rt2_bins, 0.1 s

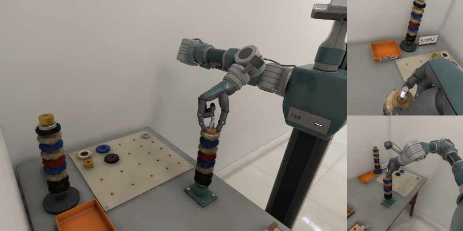R 474 -108 249, 27 33 -90, 77 -64 -1, 14, tips 15 26 125, 15 67 125, 7 44 68, -10 41 61, -22 40 55. Base. Camera 922 235 535, -60 -68 -43, -77 64 8

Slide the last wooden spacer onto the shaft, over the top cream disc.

0 128 128 128 128 128 128 254 128 128 128 128 128 128 128 128 128 128 128 128 128 128 128 128 128 128
